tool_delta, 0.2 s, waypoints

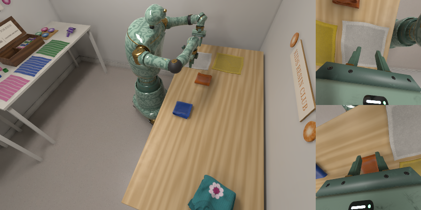R 200 964 1133, 0 100 0, 45 0 89, 40. L 271 919 1343, -11 96 -27, -91 1 42, 43. Base. Camera 1894, -7 80 60, 100 8 0

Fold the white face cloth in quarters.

R545557507501500536500 L426542512491478538500 B500500500
